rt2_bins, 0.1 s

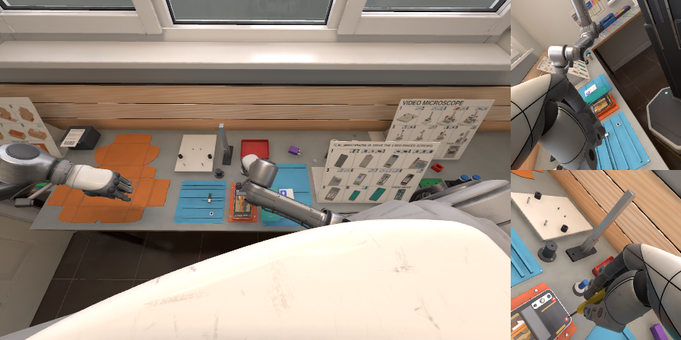R 490 -113 123, 3 -2 -100, 100 7 3, 4, tips 17 38 134, 26 59 135, 8 58 135, -11 38 70. L 451 300 273, -6 -16 -98, 31 94 -17, 0, tips 23 -48 87, 19 -52 135, 6 -47 80, -11 -44 71. Base. Head -18 60. Camera 118 -19 829, 47 -16 -87, -31 -95 0

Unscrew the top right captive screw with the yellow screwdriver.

0 129 129 128 128 128 128 255 128 128 128 128 128 128 128 128 128 128 128 128 128 128 128 128 128 128 255 128 128 128 128 128 128 128 128 128 128 128 128 128 128 128 128 128
